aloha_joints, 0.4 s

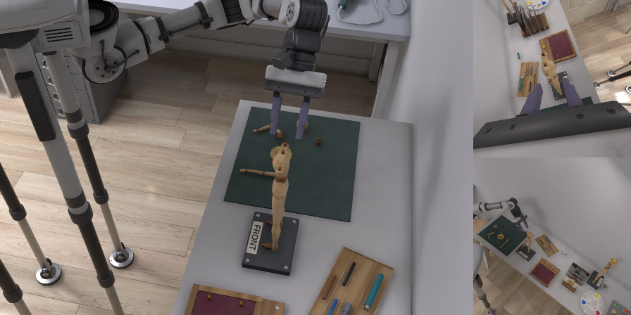R joints -18 94 64 100 61 82 32, 592 -357 334, -28 -55 -79, -87 49 -3, 40. Torso joints 632. Base. Camera 342 -1086 1098, 14 66 -74, 98 -21 -1
[-0.323, 1.635, 1.110, 1.746, 1.068, 1.437, 0.561, 0.36, 0.632, 0.000, 0.000, 0.000]

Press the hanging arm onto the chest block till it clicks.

[-0.316, 1.569, 1.146, 1.593, 1.039, 1.736, 1.073, 0.36, 0.632, 0.000, 0.000, 0.000]
